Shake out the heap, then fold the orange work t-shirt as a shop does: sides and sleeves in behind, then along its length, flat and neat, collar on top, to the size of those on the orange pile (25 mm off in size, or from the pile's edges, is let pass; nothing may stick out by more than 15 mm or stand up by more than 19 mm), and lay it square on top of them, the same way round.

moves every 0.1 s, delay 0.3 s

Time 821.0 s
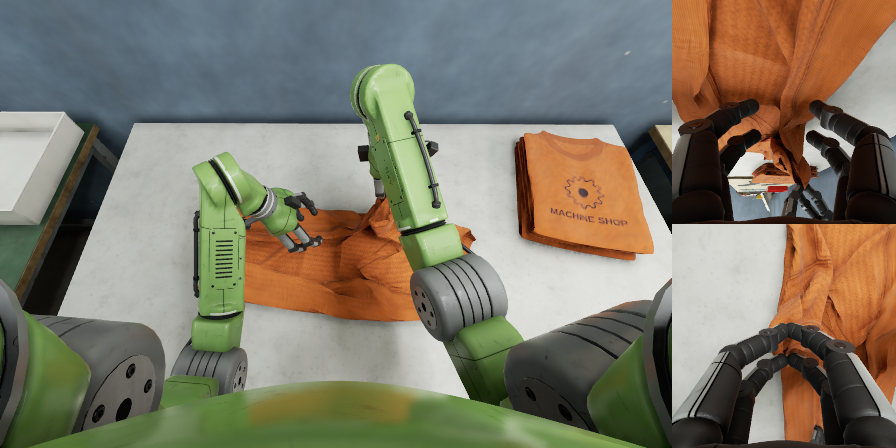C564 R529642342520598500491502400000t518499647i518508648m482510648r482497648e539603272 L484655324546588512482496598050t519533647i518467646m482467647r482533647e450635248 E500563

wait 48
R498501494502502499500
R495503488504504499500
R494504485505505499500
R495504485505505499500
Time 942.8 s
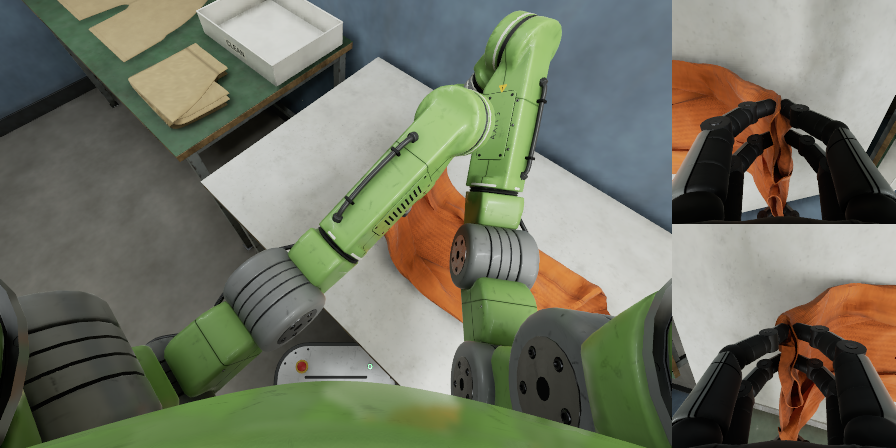C564 R554631365481597518574526438000t518499646i518515646m482514646r482497647e555605286 L524631329482597518426474562000t518501647i518485646m482488646r482507647e480595269 E500563

B473466500
B467459500
B463453500
B459450500
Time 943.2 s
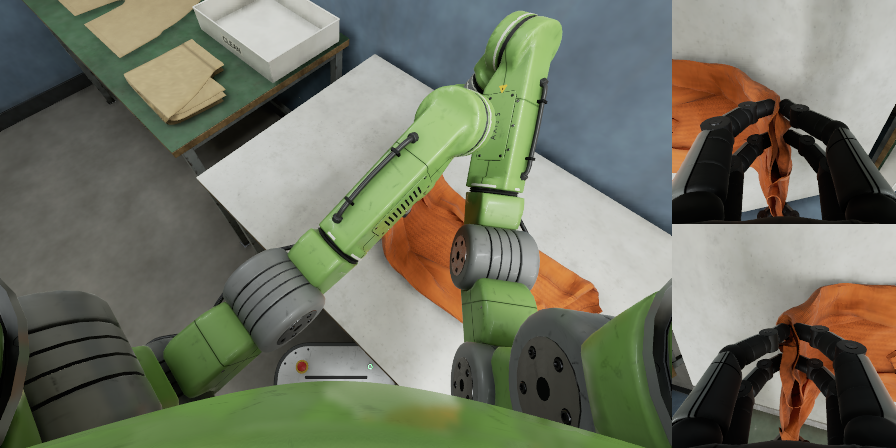C564 R555631364482597518574525437000t518499646i518515646m482514646r482497647e557605284 L524631328482597518426475562000t518501647i518485646m482488646r482507647e482595268 E500563

B457448500
B457447500
B458447500
B460449500
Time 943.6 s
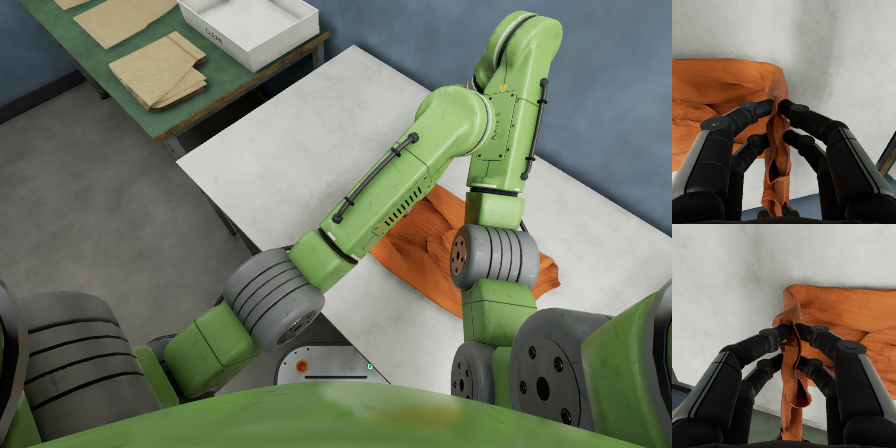C564 R554630365482597518574526438000t518499646i518515646m482514646r482497647e555605286 L524631329482597518426474562000t518501647i518485646m482488646r482507647e480595269 E500563

B462454500
B467459500
B472466500
B479474500
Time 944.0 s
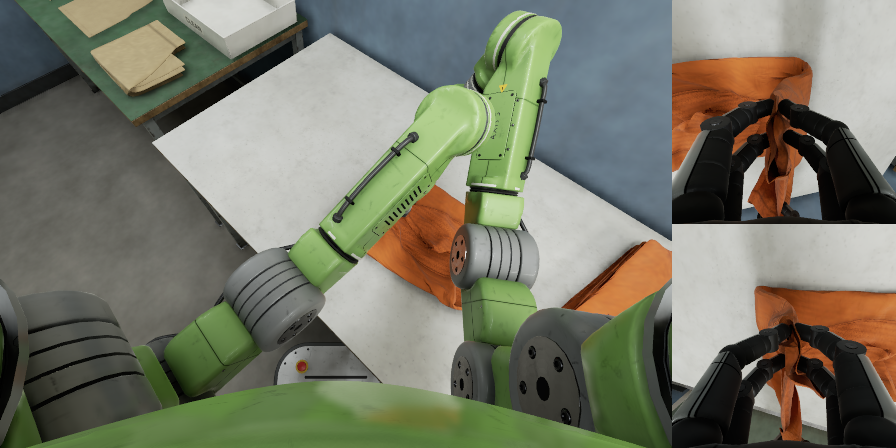C564 R554630365481597518574526438000t518499646i518515646m482514646r482497647e555605286 L524631329482597518426474562000t518501647i518485646m482488646r482507647e480595270 E500563

B486483500
B494492500
hold
hold
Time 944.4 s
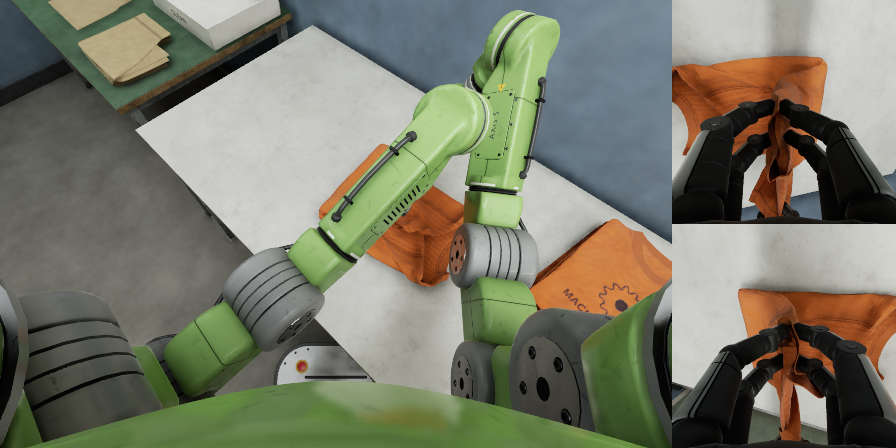C563 R553630366481596518574526438000t518499646i518515646m482514646r482497647e553605287 L523631330481596519426474562000t518501647i518485646m482488646r482507647e478595271 E500563

B500500500
hold
hold
hold
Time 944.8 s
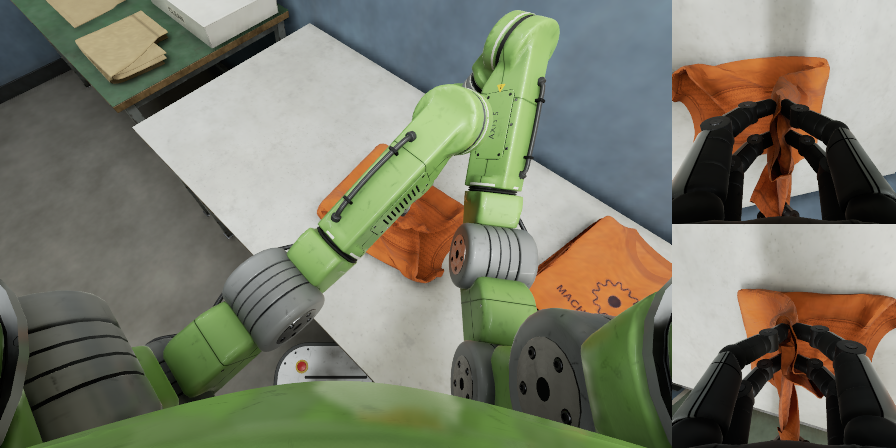C564 R554631365482597518574526438000t518499646i518515646m482514646r482497647e555605286 L523631329482597518426474562000t518501647i518485646m482488646r482507647e480595269 E500563

hold
hold
hold
hold
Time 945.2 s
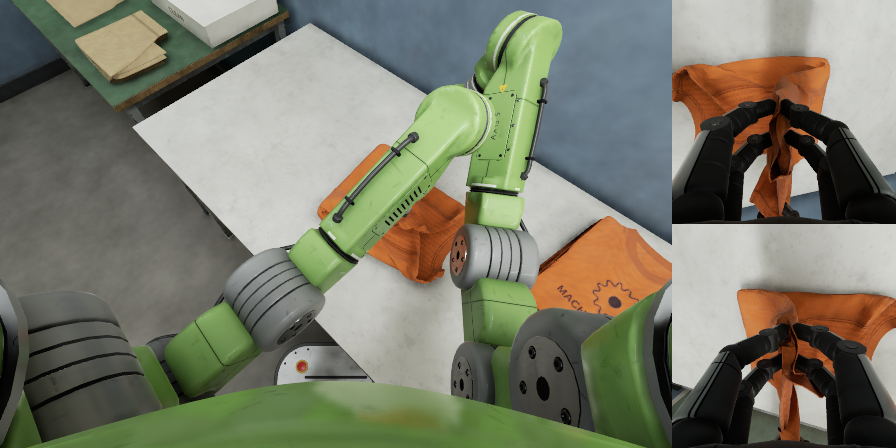C564 R554630365481597518574526438000t518499646i518515646m482514646r482497647e555605286 L524631329482597518426474562000t518501647i518485646m482488646r482507647e480595270 E500563

hold
hold
hold
hold
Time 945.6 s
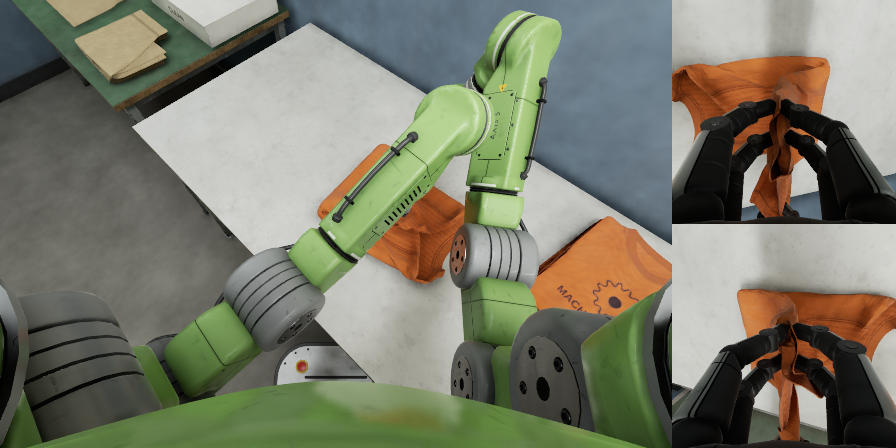C564 R554631365482597518574526438000t518499646i518515646m482514646r482497647e555605286 L524631329482597518426474562000t518501647i518485646m482488646r482507647e480595269 E500563

hold
hold
R498499500 L498499500 B499499500
R497499501 L497499501 B498498500
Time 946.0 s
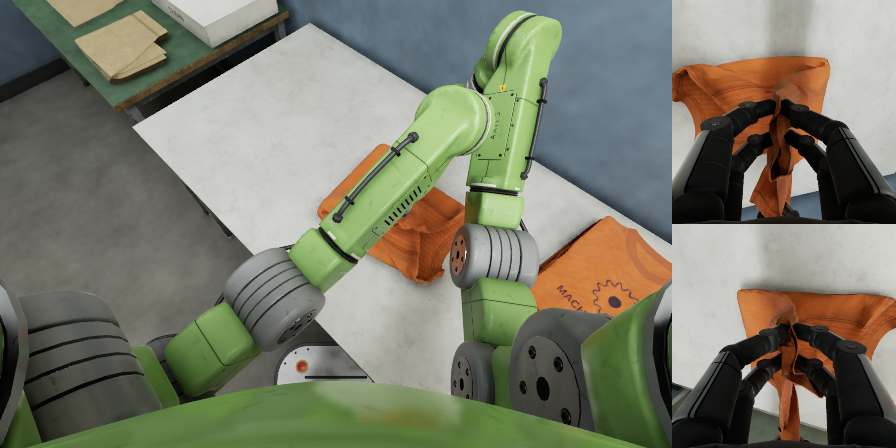C564 R554631365481597518574526438000t518499646i518515646m482514646r482497647e555605286 L524631329482597518426474562000t518501647i518485646m482488646r482507647e480595269 E500563

R495499502 L495499503 B496496500
R494499504 L494499504 B494495500
R493499505 L493499505 B493493500
R492498506 L492499506 B492492500
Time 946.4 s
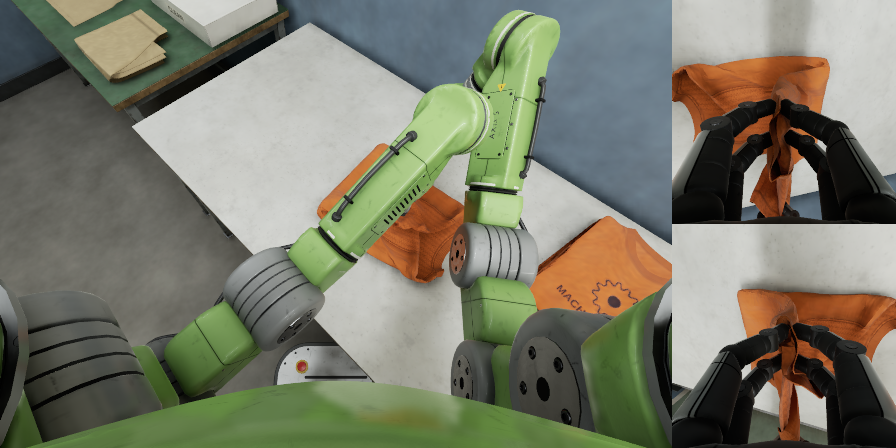C564 R554631366482597518574526438000t518499646i518515646m482514646r482497647e555605286 L523631330482597518426474562000t518501647i518485646m482488646r482507647e480595269 E500563

R490499508 L490499508 B491491500
R489499509 L489500509 B490490500
R489499509 L488500510 B489489500
R488498510 L488499510 B488489501
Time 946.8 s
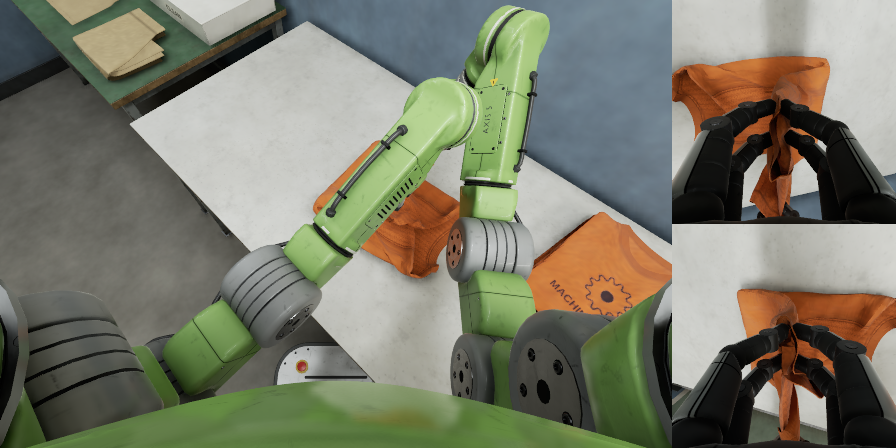C564 R551630369482597518574526437000t518499646i518515646m482514646r482497647e554605289 L520631333482597518426474562000t518501647i518485646m482488646r482507647e479595271 E500563

R488499510 L489499510 B488489501
R488499510 L488499510 B488488500
R488499510 L487499510 B489488500
R489499510 L488499510 B489489500
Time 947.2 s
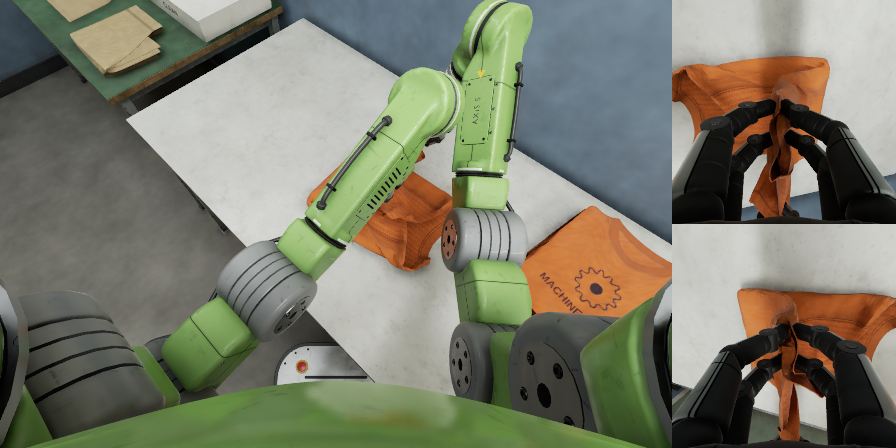C564 R546631373482597518574526437000t518499646i518515646m482514646r482497647e552604293 L516631337482597518426474562000t518501647i518485646m482488646r482507647e477596273 E500563

R490499509 L490499509 B490490500
R490499508 L490499509 B490491500
R490498507 L491499507 B492492500
R492499505 L492500505 B493493500
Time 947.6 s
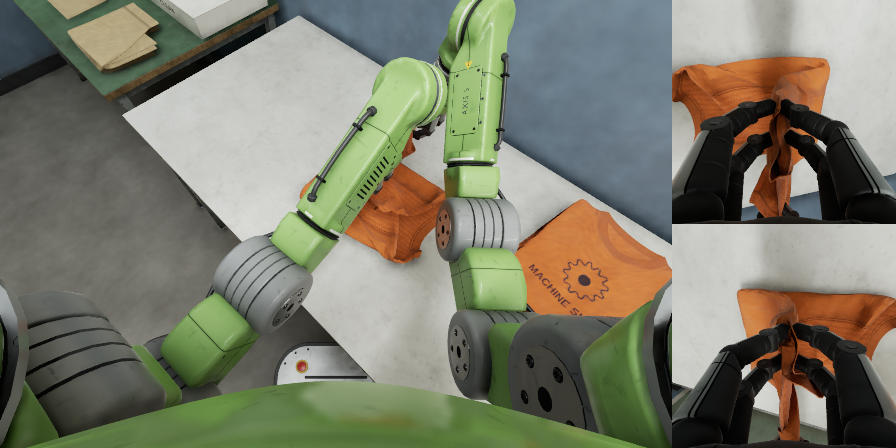C564 R541631378482597518574526437000t518499646i518515646m482514646r482497647e550603297 L511631342482597518426474562000t518501647i518485646m482488646r482507647e475596275 E500563

R494499504 L493499504 B494495500
R496499503 L495499504 B496496500
R496498501 B498498500
R497499500 L498500500
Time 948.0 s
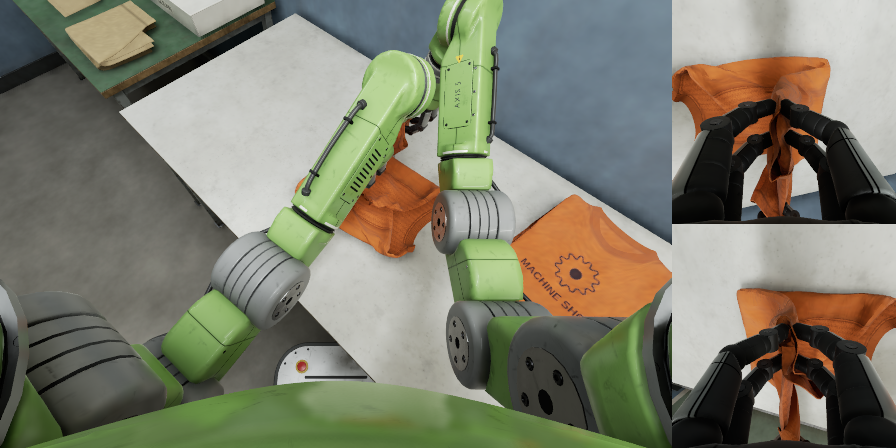C564 R538631381482597518574526437000t518499646i518515646m482514646r482497647e549602300 L508631345482597518426474562000t518501647i518485646m482488646r482507647e475596276 E500563

hold
hold
hold
hold
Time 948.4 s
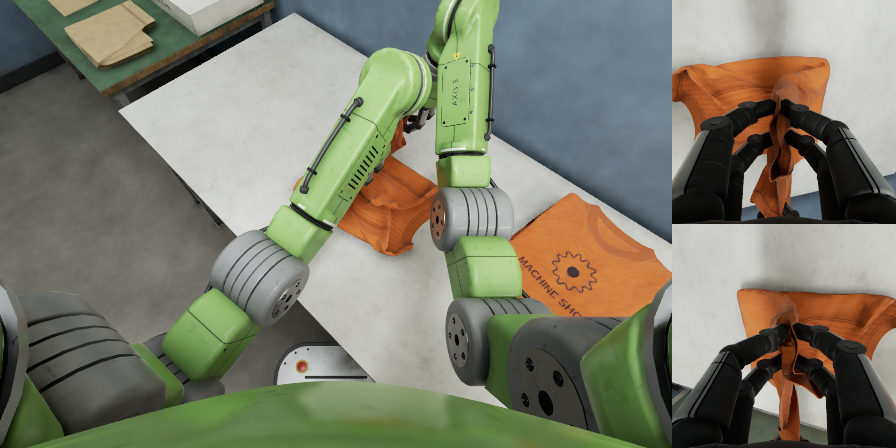C564 R537630382482597518574526438000t518499646i518515646m482514646r482497647e548602300 L507631346482597518426474562000t518501647i518485646m482488646r482507647e475597276 E500563

hold
hold
hold
hold
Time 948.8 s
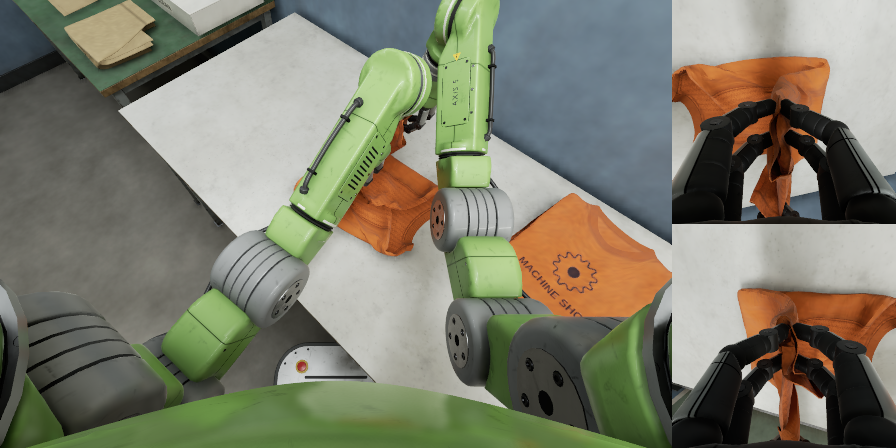C564 R537630382482597518574526438000t518499646i518515646m482514646r482497647e549602300 L507631346482597518426474562000t518501647i518485646m482488646r482507647e475597276 E500563

R503506494501500501500 L503506494501500501500
R508513489502500502500 L507513489502500502500
R511517486503500503500 L509517486503500503500
R511516487504500503500 L509516486504500503500
R510517487503500503500 L509516487503500503500
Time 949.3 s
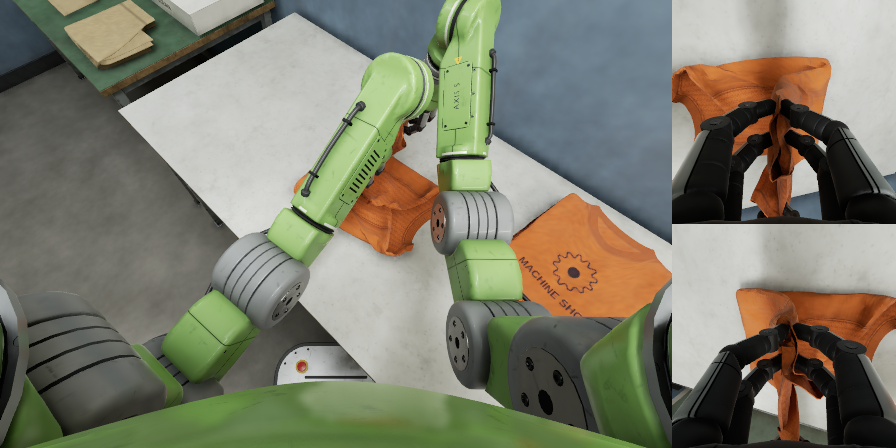C564 R538632380481596519573527438000t518499646i518515646m482513646r482497647e549603299 L508633344481596519426473562000t518501647i518485646m482488646r482507647e475597275 E500563

R510518487502501503500 L509517488503501503500
R510519488502500503500 L509519488502500503500
R510520488503500502500 L509520488502500502500
R509520488503500502500 L509520488502500502500
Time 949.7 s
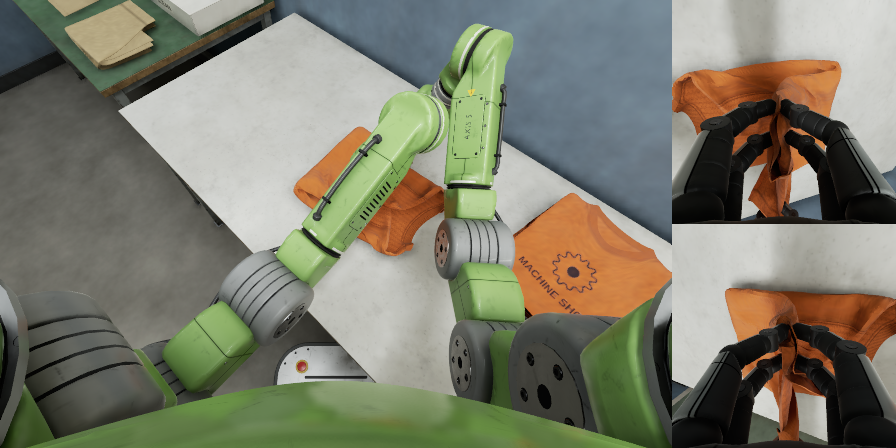C564 R543640376477594523572533439000t518499646i518515646m482513646r482497647e552611292 L512639340477594523428467561000t518501647i518485646m482489646r482507647e476603272 E500563

R510520488502500502500 L509521488503500502500
R510520489502500502500 L509521489503500502500
R510521489502500502500 L509521490502500502500
R509520490502500502500 L508519491502500502500
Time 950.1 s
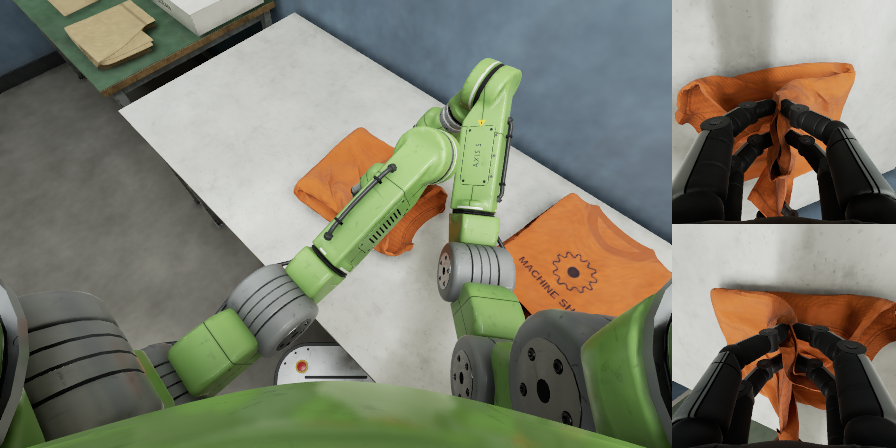C564 R547648371473593527571538440000t518499647i518515646m482513646r482497647e554619284 L516648335473593526429463560000t518501647i518485646m482489646r482507647e477608269 E500563

R509519492502500502500 L508518492502500501500
R508517493502500502500 L508518493502500501500
R508517493502500501500 L508518493502500501500
R509517493502500501500 L508517494502500502500
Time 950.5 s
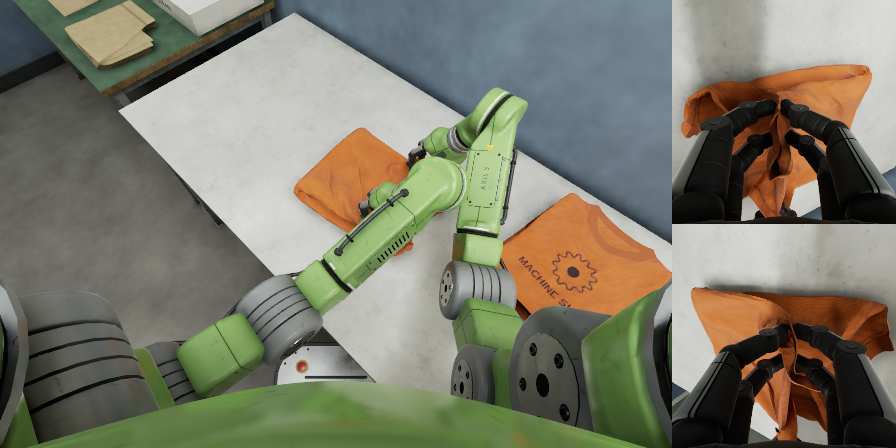C564 R551657368470591529569542441000t518499647i518515646m482513646r482497647e555624278 L520657332470591529431458559000t518501647i518485646m482489646r482507647e479613266 E500563

R508516493502500501500 L507516494
R505510495 L504510496
L501504497501501500500
hold
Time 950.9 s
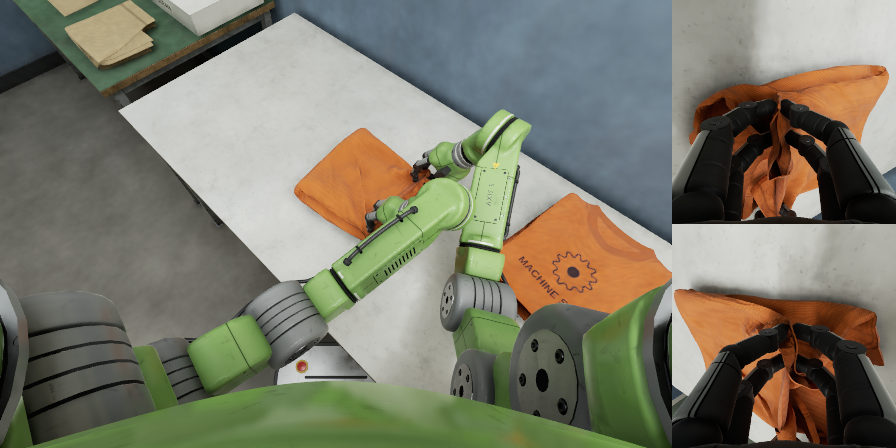C564 R555664365468589531568545442000t518499647i518515646m482513646r482497647e556627274 L524664330468589531432455558000t518501647i518485646m482489646r482507647e481616265 E500563

L499499499
hold
hold
hold
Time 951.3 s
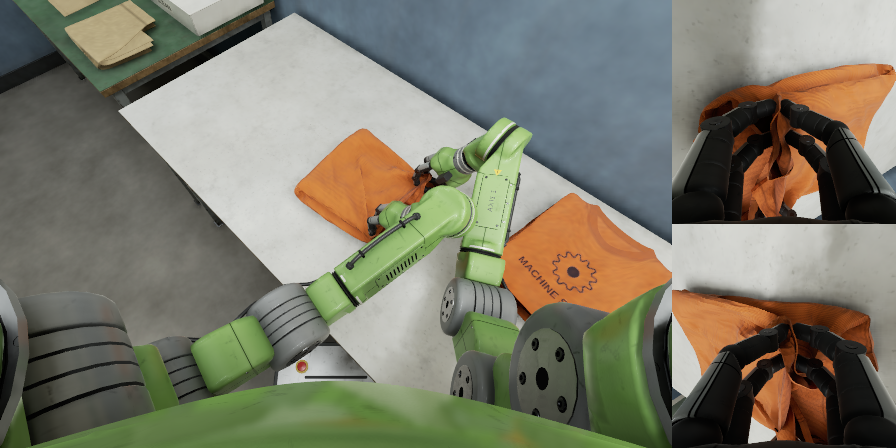C564 R556666364468589532568545443000t518499647i518515646m482513646r482497647e556629272 L524666329468589533432454558000t518501647i518485646m482489646r482507647e481618265 E500563

R500499500 L499498499
hold
hold
hold
hold
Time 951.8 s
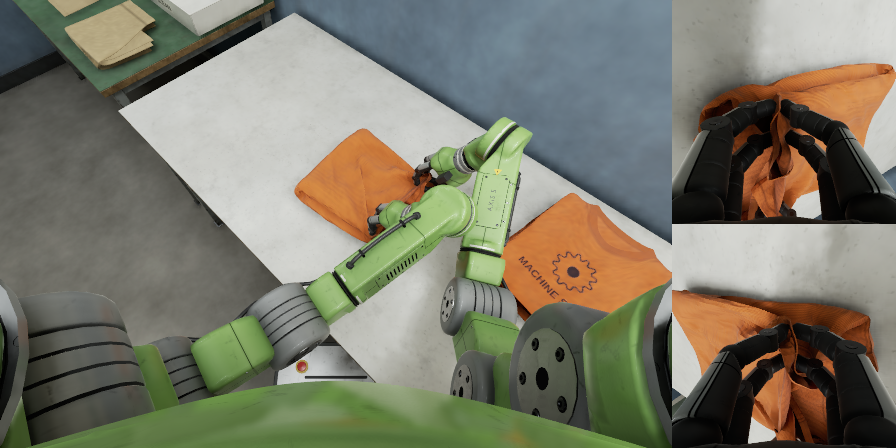C564 R556666365468589532568545443000t518499646i518515646m482513646r482497647e556629272 L524666329468589532432455558000t518501647i518485646m482489646r482507647e481617265 E500563

R498500499 L498501499
R497501499499500500500 L496502500499499499500
R497502499 L494502500
R498501499499500499500 L494502500499500499500
R498501499 L496501500
hold
